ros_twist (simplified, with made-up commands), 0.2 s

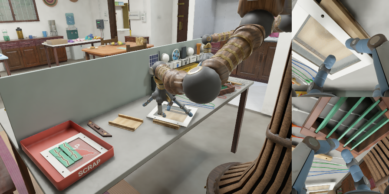R 556 -238 922, -23 14 -96, -92 30 26, 13, tips 0 -17 179, 146 0 158, 0 16 179, -146 0 158. L 433 393 871, 8 -27 -96, -30 91 -28, 36, tips 0 28 179, 146 0 157, 0 -28 178, -145 0 159. Base. Camera -245 1143 1397, 69 -61 -39, -67 -74 -3

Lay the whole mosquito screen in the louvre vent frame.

right_twist: {linear: {x: -0.035, y: 0.265, z: 0.005}, angular: {x: 0.07, y: 0.07, z: -0.59}}
right_gripper: {position: 0.013}
right_thumb: {thumb_x: 0.000, thumb_y: 0.000, thumb_z: 0.000}
right_index: {index_x: 0.000, index_y: 0.000, index_z: 0.000}
right_middle: {middle_x: 0.000, middle_y: 0.000, middle_z: 0.000}
right_ring: {ring_x: 0.000, ring_y: 0.000, ring_z: 0.000}
left_twist: {linear: {x: -0.002, y: 0.002, z: 0.001}, angular: {x: 0.06, y: 0.03, z: -0.01}}
left_gripper: {position: 0.036}
left_thumb: {thumb_x: 0.000, thumb_y: 0.000, thumb_z: 0.000}
left_index: {index_x: 0.000, index_y: 0.000, index_z: 0.000}
left_middle: {middle_x: 0.000, middle_y: 0.000, middle_z: 0.000}
left_ring: {ring_x: 0.000, ring_y: 0.000, ring_z: 0.000}
cmd_vel: {linear: {x: 0.000, y: 0.000}, angular: {z: 0.00}}
